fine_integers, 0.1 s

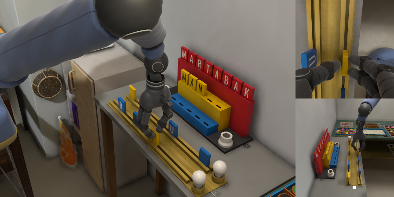R 494 -510 73, -2 0 -100, -96 26 2, 15, tips 0 -20 177, 15 18 178, -15 18 179. Camera -241 -1166 841, 61 57 -54, 68 -73 0
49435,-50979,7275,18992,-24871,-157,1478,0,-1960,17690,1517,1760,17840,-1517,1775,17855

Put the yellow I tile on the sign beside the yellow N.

49370,-51008,6132,19016,-24884,-118,440,0,-1369,17688,1517,1171,17837,-1517,1181,17853
